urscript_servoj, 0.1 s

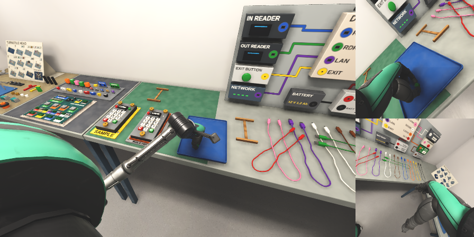R joints 118 106 -67 134 -89 103 -137, 289 -398 362, -1 1 -100, 94 -34 -1, 96, tips 15 -12 123, 21 106 124, 4 106 125, -13 107 122, -28 104 102. L joints 10 27 -15 117 13 -80 28, 476 209 18, 1 -1 -100, -100 -5 -1, 4, tips 16 -33 123, 16 -60 124, 7 -44 71, -10 -40 63, -21 -39 57. Torso joints 322. Base. Camera 96 47 506, 64 43 -64, 54 -84 -3
servoj([2.0569, 1.8560, -1.1735, 2.3359, -1.5529, 1.7950, -2.3889]) # right
rq_move(0) # right
set_thumb([0.015, -0.012, 0.123]) # right
set_index([0.021, 0.106, 0.124]) # right
set_middle([0.004, 0.106, 0.125]) # right
set_ring([-0.013, 0.107, 0.122]) # right
set_little([-0.028, 0.104, 0.102]) # right
servoj([0.1710, 0.4756, -0.2618, 2.0467, 0.2335, -1.3962, 0.4867]) # left
rq_move(246) # left
set_thumb([0.016, -0.033, 0.123]) # left
set_index([0.016, -0.060, 0.124]) # left
set_middle([0.007, -0.044, 0.071]) # left
set_ring([-0.010, -0.040, 0.063]) # left
set_little([-0.021, -0.039, 0.057]) # left
set_torso([0.322])
set_base([0.000, 0.000, 0.0000])

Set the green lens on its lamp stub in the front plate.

rq_move(254) # left
set_thumb([0.016, -0.036, 0.122]) # left
set_index([0.016, -0.058, 0.123]) # left
set_middle([0.007, -0.044, 0.068]) # left
set_ring([-0.010, -0.040, 0.060]) # left
set_little([-0.020, -0.039, 0.055]) # left
set_base([0.000, 0.000, 0.0002])
